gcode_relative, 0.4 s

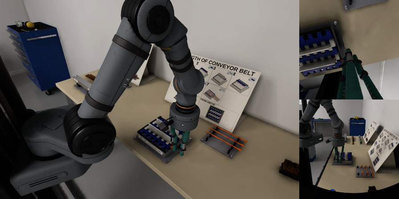R 471 -72 48, 0 0 -100, 80 -60 0, 24. Base. Camera 188 -461 589, 31 78 -55, 93 -38 -1

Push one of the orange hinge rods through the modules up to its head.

G91 G1 X13.7 Y-6.8 Z7.2
